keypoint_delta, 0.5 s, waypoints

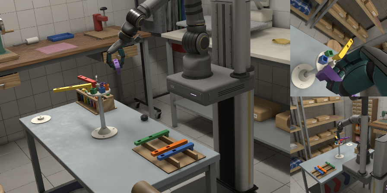R -161 462 1623, 3 100 8, -99 4 -13, 15, tips 13 25 104, 18 52 105, 3 53 105. Base. Camera 775, -3 35 94, 100 9 0

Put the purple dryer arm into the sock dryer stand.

R436529549475502493507497519t502517495i499490497m500494498 B500500500
